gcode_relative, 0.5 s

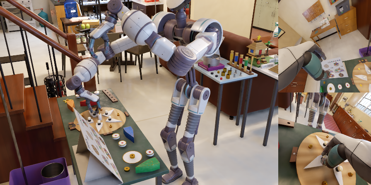R 606 -307 849, 0 -1 -100, -66 75 -1, 11, tips 22 43 153, 30 73 155, 6 76 154. L 694 7 1371, -1 0 -100, -100 0 1, 50, tips 22 -23 153, 30 -93 155, 6 -93 154. Camera 1435 1262 1819, -56 -70 -43, -77 64 -3

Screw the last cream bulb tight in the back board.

T1 G91 G1 X-2.4 Y2.4 Z-0.8 A0.3 B0.2 C-53.5 S0.0
T1 M100 (thumb) 0.1 1.1 -1.1
T1 M100 (index) 0.0 -0.5 -1.0
T1 M100 (middle) -0.2 -1.1 -1.1
T2 G91 G1 X0.0 Y0.0 Z0.0 A0.0 B0.0 C0.0 S50.7
